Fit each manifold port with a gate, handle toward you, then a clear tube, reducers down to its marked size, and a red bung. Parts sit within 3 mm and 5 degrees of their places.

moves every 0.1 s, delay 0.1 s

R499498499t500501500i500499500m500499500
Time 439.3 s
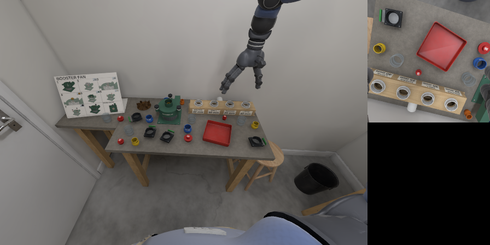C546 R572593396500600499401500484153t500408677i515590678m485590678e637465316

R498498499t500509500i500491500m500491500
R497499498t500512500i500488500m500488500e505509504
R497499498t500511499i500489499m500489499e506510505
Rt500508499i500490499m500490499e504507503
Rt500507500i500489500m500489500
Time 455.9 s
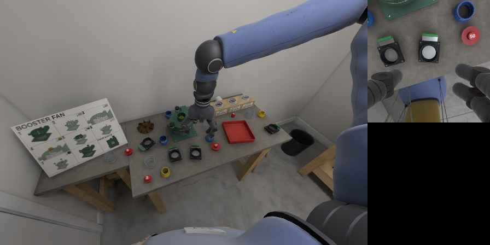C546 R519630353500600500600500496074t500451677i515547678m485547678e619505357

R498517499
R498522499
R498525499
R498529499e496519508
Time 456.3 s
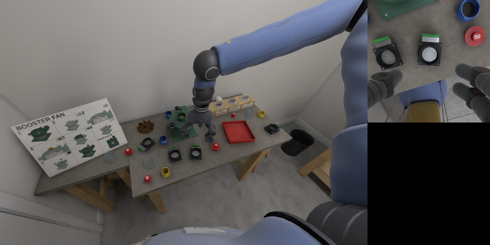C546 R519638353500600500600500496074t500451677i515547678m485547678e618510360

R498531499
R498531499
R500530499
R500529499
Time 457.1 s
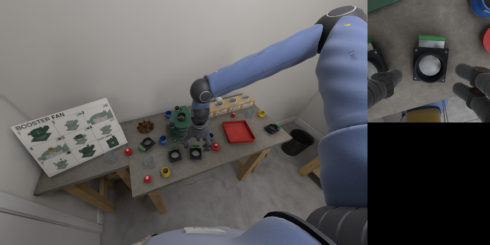C546 R519662353500600500600500496074t500451677i515547678m485547678e613527367

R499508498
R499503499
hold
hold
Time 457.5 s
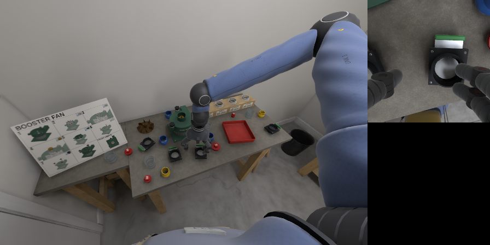C546 R518666353500600500600500496074t500451677i515547678m485547678e612530368

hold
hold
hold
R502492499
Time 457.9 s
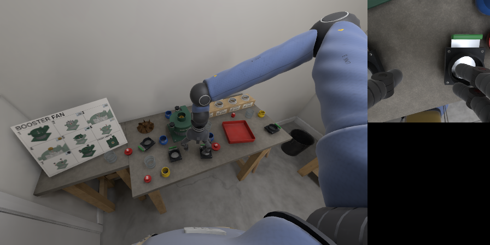C546 R518666353500600500600500496074t500451677i515547678m485547678e613530368

R507486499
R517487500
R525492501500501500500
R528498502e532499483
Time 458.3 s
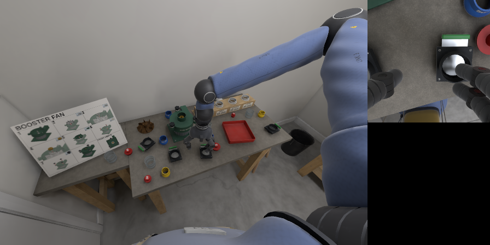C546 R524662354500600500600500496074t500451677i515547678m485547678e618528365

R524503502
R516508501
R508510500
R503507500
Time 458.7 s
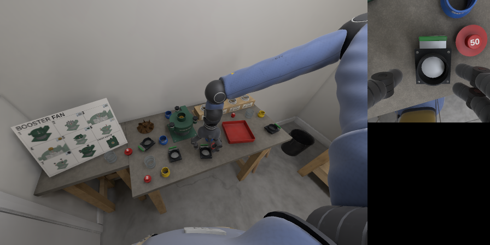C546 R532665355499600500600501495074t500451677i515547678m485547678e627529360

R500502499
hold
hold
R500502498
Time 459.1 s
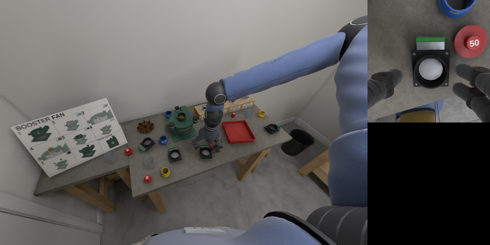C546 R533666355500600500600500495074t500451677i515547678m485547678e628531359

R500505497
R500508497
R500510498t500504500i500496500m500496500
R499509499t500505500i500495500m500495500
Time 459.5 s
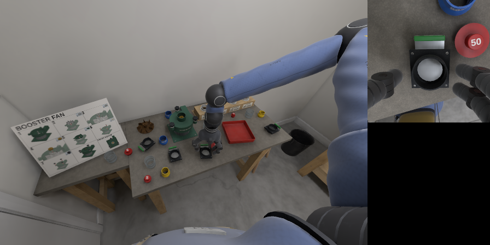C546 R533670354500600500600500495073t500452677i515547678m485547678e628533360

R499507499t500505500
Rt500505500i500495500m500495500
Rt500505499
Rt500503500
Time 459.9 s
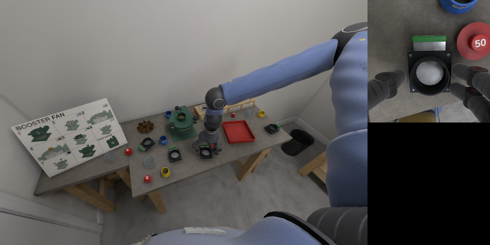C546 R533672354500600500600500495061t500458677i515541678m485541678e628535360

Rt500509500i500490500m500490500
R499499499t500503500i500498500m500498500
Rt500509498i500493499m500493499
Rt500502500i500498500m500499500
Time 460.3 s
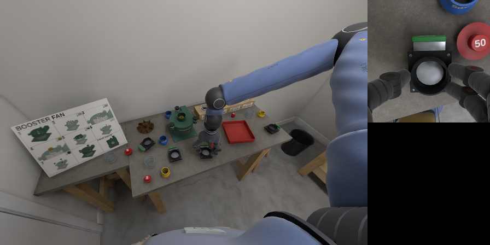C546 R533672354500600500600500495051t500463676i515537678m485536678e628535360

Rt500509499i500492499m500492499
Rt500516496i500486497m500487497
Rt500520494i500484496m500485496
hold
Rt500520494i500484496m500485496
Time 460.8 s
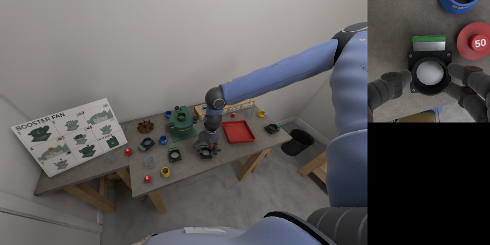C546 R533672354500600500600500495047t500465676i515535678m485534678e628535360

hold
hold
R499490499500502500500
R500481501500505500500
R501473509500512500500e507482492
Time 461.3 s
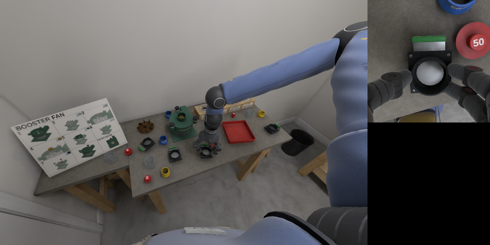C546 R533669354499600500600501493047t500465676i515535678m485534678e628535360

R503469517500519499500
R506467525500526499500
R510470529500531500500
R514475530500532500500e517490486
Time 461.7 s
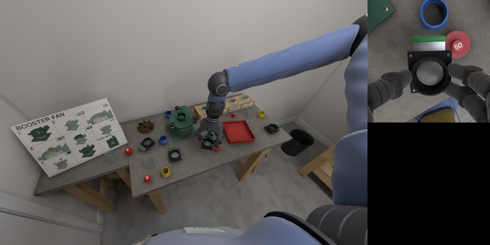C546 R536657363500600500593500463047t500465676i515535678m485534678e632526357

R516479529500532500500e516492487
R514483529500532500500e512496490
R510487530500532500500e507499494
R506490531500532499500
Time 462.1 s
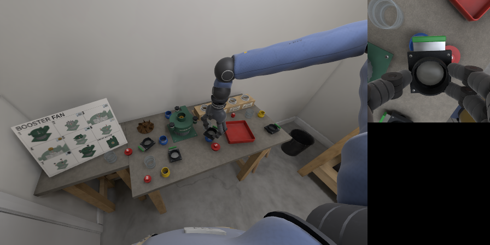C546 R542650376499600500566500425047t500465676i515535678m485534678e638523351

R503491531500532499500
R501492531500532500500
R500494530501532500500
R499494530501532500500e492502506
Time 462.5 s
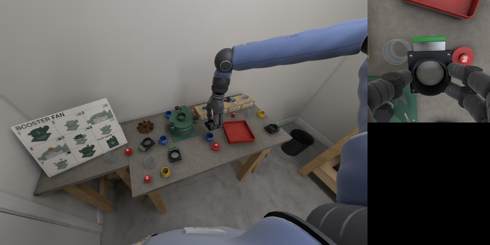C546 R543646389500600499524499403047t500465676i515535678m485534678e637523352

R497494530500532500500e489502508
R496495531500532500500e490504508
R497496531501532500500e489504508
R497496532501532500500
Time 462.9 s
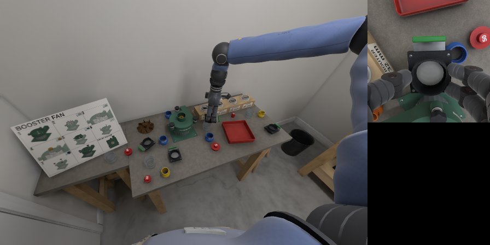C546 R543645403500600499476499403047t500465676i515535678m485534678e633524355

R496495533500532500500e483497510
R496496534500532499500e479492511
R496495536501532499500e480496511
R496496537501532500500e481506512
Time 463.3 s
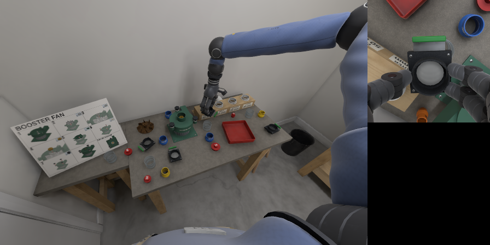C546 R541644417500600499434499425047t500465676i515535678m485534678e626522359

R497497538501531500500e481508512
R498499537501527500500
R498500534501522500500
R499503528501517500500
